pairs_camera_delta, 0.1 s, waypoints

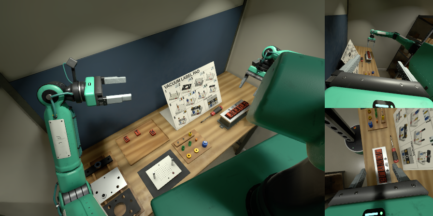R 484 -103 916, -35 82 46, -60 -57 56, 80. L -127 -68 548, 95 -13 30, 32 59 -75, 110. Camera 1696, -2 -68 -73

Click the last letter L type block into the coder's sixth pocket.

done
